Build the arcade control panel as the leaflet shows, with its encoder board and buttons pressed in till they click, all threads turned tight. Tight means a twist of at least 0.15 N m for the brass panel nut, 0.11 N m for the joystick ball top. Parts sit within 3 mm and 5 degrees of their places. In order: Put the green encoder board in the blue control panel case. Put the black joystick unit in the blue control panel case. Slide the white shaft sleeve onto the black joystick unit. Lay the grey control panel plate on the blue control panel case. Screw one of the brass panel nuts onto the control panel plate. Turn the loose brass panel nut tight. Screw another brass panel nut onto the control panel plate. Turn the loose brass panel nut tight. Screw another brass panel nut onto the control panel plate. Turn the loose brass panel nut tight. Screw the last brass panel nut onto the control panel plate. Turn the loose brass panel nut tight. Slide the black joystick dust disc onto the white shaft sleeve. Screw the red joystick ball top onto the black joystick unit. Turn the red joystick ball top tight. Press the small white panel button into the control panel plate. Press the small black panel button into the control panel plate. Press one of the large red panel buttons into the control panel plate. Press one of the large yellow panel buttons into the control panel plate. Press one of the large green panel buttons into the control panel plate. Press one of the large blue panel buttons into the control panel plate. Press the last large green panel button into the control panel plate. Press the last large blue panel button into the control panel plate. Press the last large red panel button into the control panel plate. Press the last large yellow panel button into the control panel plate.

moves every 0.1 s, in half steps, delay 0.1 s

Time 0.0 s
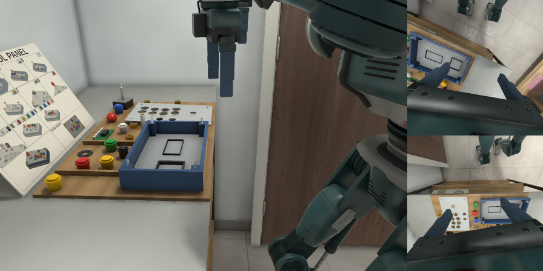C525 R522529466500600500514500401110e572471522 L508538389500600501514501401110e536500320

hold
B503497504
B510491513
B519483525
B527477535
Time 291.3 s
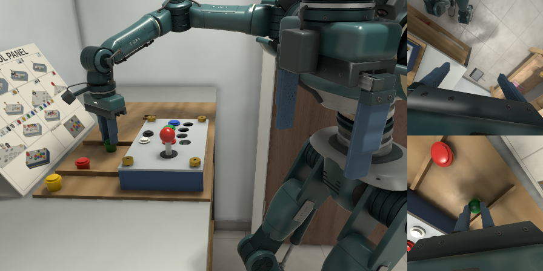C525 R437592440500600501420500560023e482514495 L530538327500600501532501405110e588509286

R503466497
R524444491500504500500
R547432484500508500500
R566428480500510500500e513456519
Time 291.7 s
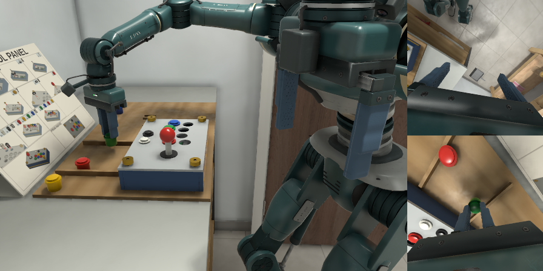C525 R440583438500600501421500562023e484509498 L530538327500600501532501405110e588509286

R578438474501512498500
R589460468501514498500
R597480466501514498500
R602490465501514498500
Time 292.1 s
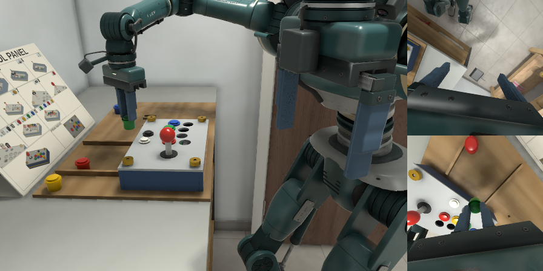C525 R458572432500600501427499569023e486502500 L530538327500600501532501405110e588509286

R602492465498514499500
R600494465498514499500e499480484
R595498467499514497500
R573512474499512497500
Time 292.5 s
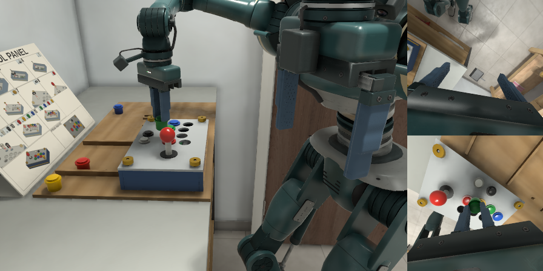C525 R479570424500600500435500576023e486498497 L530538327500600501532501405110e588509286

R545522483
R521526492
R505520498500502500500
R500510500
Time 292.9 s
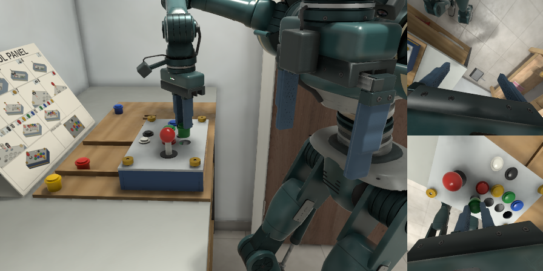C525 R488574421501600499438501579023e484500494 L530538327500600501532501405110e588509286

R500504500
hold
hold
R500504500
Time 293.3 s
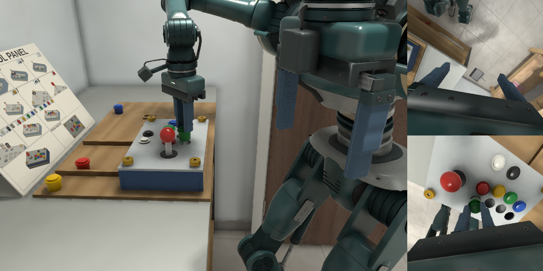C525 R488575421500600499439501579023e484500494 L530538327500600501532501405110e588509286

R500512500
R500522500
R500526500
R500516500
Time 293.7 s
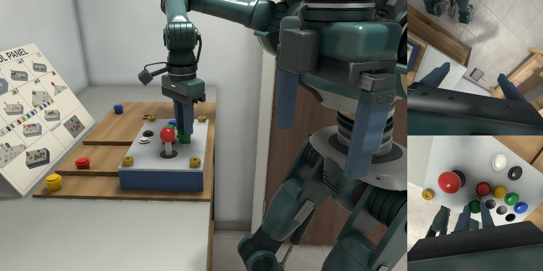C525 R488578421500600499439501579023e484502494 L530538327500600501532501405110e588509286

hold
R500500500
hold
R500502500
R500510500
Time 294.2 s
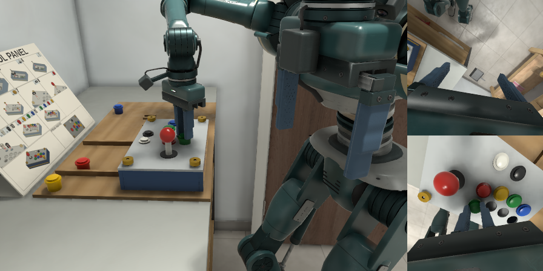C525 R488580421500600499439501579023e484502494 L530538327500600501532501405110e588509286

R500518500
R500522500
R500522500
R500526500
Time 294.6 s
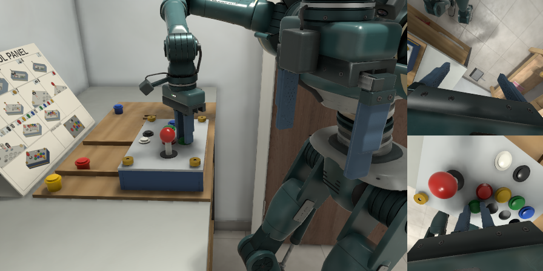C525 R488582421500600499438501579023e483504493 L530538327499600501532501405110e588509286

R500534500501500498500
R500534500
R500532500
R500524500
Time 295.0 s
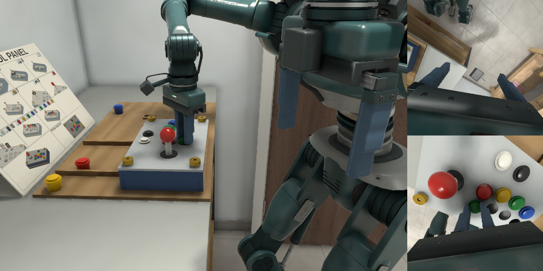C525 R488583421499600500439500579023e483504493 L531538327499600501532501405110e588509286

R500514500
R500504500
R500496500e503490499
R500494500e503490499
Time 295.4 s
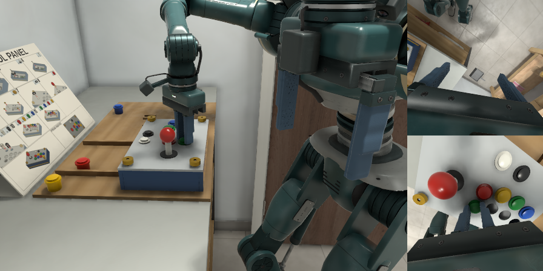C525 R488583421500600500438500579023e483503492 L530538327500600501532501405110e588509286

hold
hold
hold
R500494500498500499510
R500494500498500499507
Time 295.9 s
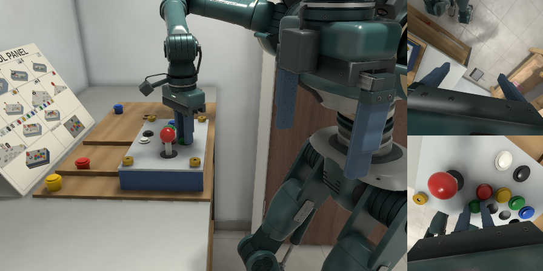C525 R488583421500600500438500579024e483503492 L530538327500600501532501405110e588509286

hold
hold
hold
hold
hold
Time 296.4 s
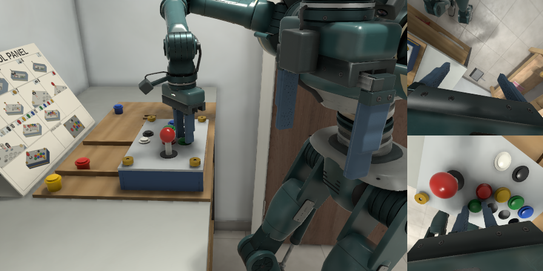C525 R488582421501600499438501579030e483502493 L530538327500600501532501405110e588509286

R500498500
R498492504500498500503
R483480523500494500500
R467472549500488500500
R449480571500480500500
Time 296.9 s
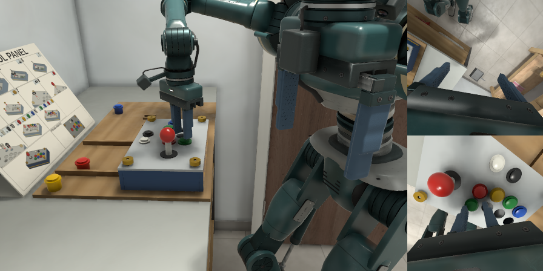C525 R484578426501600499435501576033e486502499 L530538327500600501532501405110e588509286

R438492586500476500500
R435498593502474501500
R435498593502474501500e540510567
R434498591500474500500e539508558
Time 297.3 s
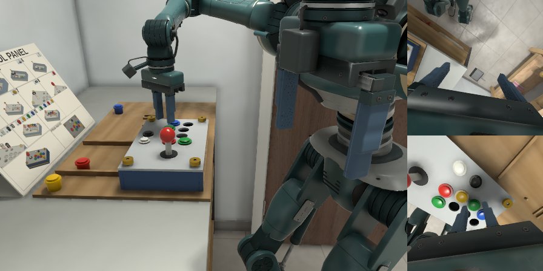C525 R471577446501600500422501563033e494505516 L530538327500600501532501405110e588509286

R434498591500474500500
R436502592502474501500
R436502592501474503500
R436508592501474503500
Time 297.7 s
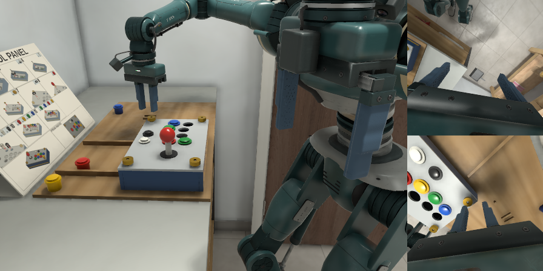C525 R457577466501600500412500547033e501508525 L530538327500600501532501405110e588509286

R434514591502474501500
R434516591502474501500e507504508
R434516591500474500500
R436516592500472500500
